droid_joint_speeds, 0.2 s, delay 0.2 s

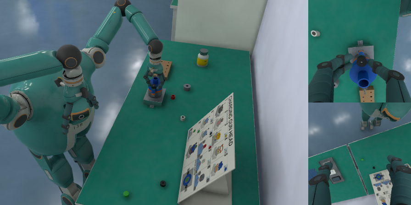R joints -6 147 55 101 -34 95 140, 322 -187 395, 0 0 -100, 0 100 0, 126, tips 0 -75 146, 12 74 147, -12 74 147. L joints 39 124 -35 130 112 -66 36, 297 413 139, 0 1 -100, -99 -12 0, 35, tips 0 28 146, 12 -24 147, -12 -25 146. Torso joints 466. Base. Camera 867 -711 1067, -35 69 -64, 88 47 3

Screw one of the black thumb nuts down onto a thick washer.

[0.00, 0.01, 0.00, 0.00, 0.00, 0.00, 0.00, 0.00, 0.000, 0.000, 0.000, 0.000, 0.000, 0.000, 0.000, 0.000, 0.000, -0.23, 0.09, 0.16, -0.01, 0.08, 0.10, 1.92, 0.73, 0.000, -0.007, -0.003, 0.000, 0.000, 0.000, 0.000, 0.000, 0.000, 0.000, 0.000, 0.000, 0.00]
